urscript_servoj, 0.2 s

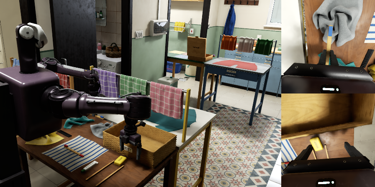R joints 97 59 -116 112 -71 -4 142, 417 -269 83, 0 0 -100, 0 -100 0, 110. L joints 92 32 -110 67 -72 8 42, 585 240 85, 0 0 -100, -100 -10 0, 12. Torso joints 751. Base. Camera -416 -1057 839, 71 62 -34, 67 -75 3
servoj([1.7011, 1.0360, -2.0209, 1.9622, -1.2306, -0.0663, 2.4717]) # right
rq_move(0) # right
servoj([1.5985, 0.5552, -1.9210, 1.1746, -1.2635, 0.1448, 0.7368]) # left
rq_move(227) # left
set_torso([0.751])
set_base([0.000, 0.000, 0.0000])

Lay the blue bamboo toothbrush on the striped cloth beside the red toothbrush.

servoj([1.7003, 1.0357, -2.0213, 1.9622, -1.2297, -0.0672, 2.4716]) # right
servoj([1.6089, 0.6184, -1.9082, 1.3783, -1.2643, 0.0896, 0.8653]) # left
rq_move(233) # left
set_base([0.000, 0.000, 0.0006])
